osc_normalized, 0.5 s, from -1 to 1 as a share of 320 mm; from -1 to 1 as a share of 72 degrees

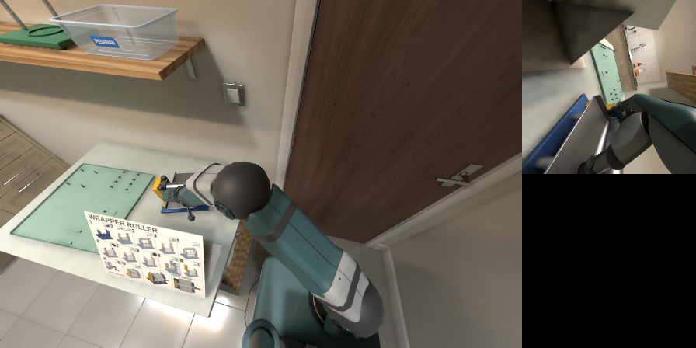R 317 628 117, 49 17 -85, -18 98 9, 60, tips 22 -7 124, 24 102 125, 6 35 76. Base. Camera 12 188 804, 59 13 -80, 21 -98 0

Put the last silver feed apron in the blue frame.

[0.004, 0.010, 0.017, 0.019, -0.001, -0.007, -0.16, 0.000, 0.000, 0.000, -0.041, 0.005, -0.001, 0.000, 0.000, 0.000, 0.000, 0.000, 0.000]
